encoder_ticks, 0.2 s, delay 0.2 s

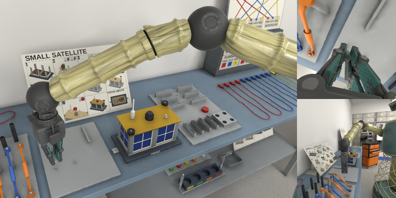R joints 105 -16 43 53 -42 -62 66, 855 268 877, 1 1 -100, -27 -96 -1, 11. Torso joints 656. Camera 333 580 1518, 42 -70 -57, -82 -56 9
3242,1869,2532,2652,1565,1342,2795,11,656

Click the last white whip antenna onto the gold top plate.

3309,1883,2566,2665,1587,1286,2791,0,656
